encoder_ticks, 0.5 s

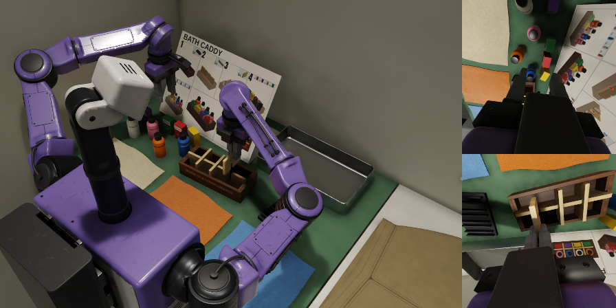R joints 86 8 110 81 -44 -139 -59, 489 36 130, 0 0 -100, -7 100 0, 7. L joints 143 54 47 94 82 112 -98, 504 326 202, 0 0 -100, 100 -2 0, 45. Torso joints 611. Base. Camera -251 -552 1062, 55 45 -70, 63 -78 0
3028,2135,3297,2970,1548,467,1374,7,3676,2658,2586,3115,2978,3325,928,45,611,0,0,2048

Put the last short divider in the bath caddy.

3007,2128,3299,2967,1522,473,1346,0,3676,2658,2586,3115,2979,3325,928,45,611,0,0,2048
